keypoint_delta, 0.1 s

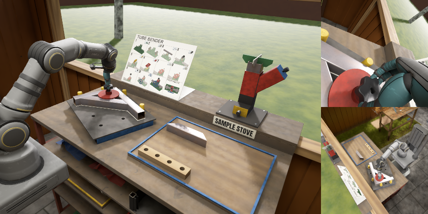R -254 477 1069, 3 99 -11, -25 11 96, 42, tips 12 11 104, 18 66 105, 3 66 105. Base. Camera 604, 2 48 88, 100 -4 0

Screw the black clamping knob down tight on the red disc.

R509500500453502516515499486t501514498i499491499m500494499 B500500500
